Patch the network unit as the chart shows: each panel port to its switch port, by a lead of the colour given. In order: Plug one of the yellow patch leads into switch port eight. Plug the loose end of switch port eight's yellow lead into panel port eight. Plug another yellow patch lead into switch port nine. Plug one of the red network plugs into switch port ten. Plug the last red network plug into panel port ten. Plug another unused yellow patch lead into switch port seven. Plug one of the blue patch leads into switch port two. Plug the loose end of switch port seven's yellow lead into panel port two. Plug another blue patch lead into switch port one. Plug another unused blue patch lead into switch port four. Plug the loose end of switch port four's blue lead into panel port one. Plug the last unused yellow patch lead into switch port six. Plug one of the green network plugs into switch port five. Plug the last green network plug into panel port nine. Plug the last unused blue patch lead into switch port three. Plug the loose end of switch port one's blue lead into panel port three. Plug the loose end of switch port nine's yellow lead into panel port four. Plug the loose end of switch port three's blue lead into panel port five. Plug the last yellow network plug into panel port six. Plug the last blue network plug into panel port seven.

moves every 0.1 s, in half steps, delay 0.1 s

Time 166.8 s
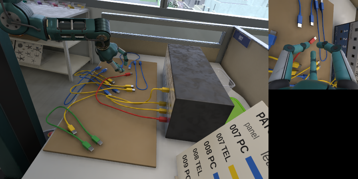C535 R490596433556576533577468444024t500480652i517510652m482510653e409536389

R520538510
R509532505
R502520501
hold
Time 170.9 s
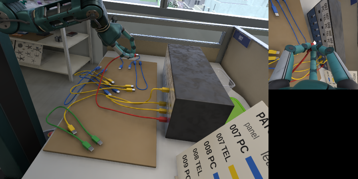C535 R500566409573566518552462424005t500484651i502501650m488507651e402535389

R504496391498520499500t499511494m512488491
R503500390500518500500t499511495i498498499m512487491
R501500389499518502500t499511495m512487491
R500500390497518500500t499511494i498498499m512487490
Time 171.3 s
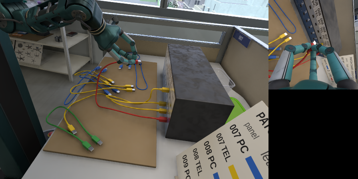C535 R501564386576564507540461417005t500484651i502501650m488507651e404535390

R500500390498518499500t499512494i499499499m512487490
R498500389500518500500t499512494m512487491
R500502393500518500500t499511495i499499500m511487492
R521512415498516499500t499511494i499499500m511487491
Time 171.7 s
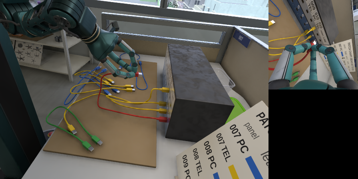C535 R501563362577564497529461413005t500484651i502501650m488507651e410535387

R549528442498512499500t499511494i499499500m512486491
R572544480t499512494m512486491
R579554509t499511494m511486490
R569554516t499511495m511486491
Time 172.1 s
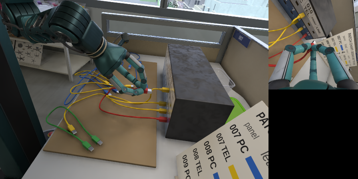C535 R510569349577563491521461411005t500484651i503501650m488507651e419534380

R547548509t499511495m511486491
R526534503t499511494m511486491
R512520501t499512494m512486491
R504508501t499510495i500499500m510488492
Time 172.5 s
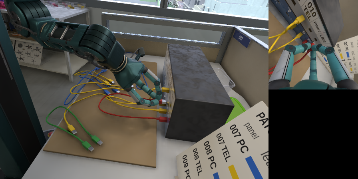C535 R521579351577563490521461411005t500484651i503501650m488507651e425533377

Rt499507497i501500501m507490495
Rt499508496m508490494
R500500500t499508496i501500500m508490494
Rt499508496m509490494
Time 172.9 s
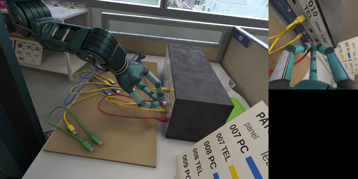C535 R521580351577563490521461411006t500484651i503502651m488507651e426533377

Rt499508496m508490494
Rt499508496m508490494
R500500500500502500500t499508496m508490494
R503502500501504498500t499508496m508490494
